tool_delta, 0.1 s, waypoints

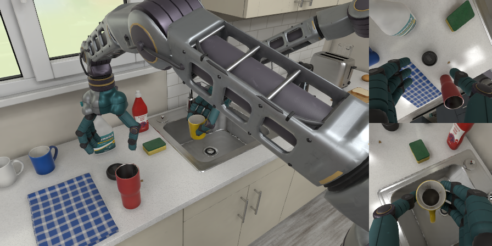R 69 667 1042, -50 87 -1, -12 -6 99, 70, tips 0 -49 232, 37 40 234, 0 49 235, -37 42 234. L -270 599 799, 0 100 -1, 100 0 -8, 122, tips 0 76 232, 37 -74 235, 0 -74 235, -37 -74 235. Camera 1672, 0 54 84, 100 -1 0

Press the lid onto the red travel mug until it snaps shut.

R450504564501505506486t500525494i500490498m500480495r500490498 L505500542501502502501t500500500i500500500m500500500r500500500
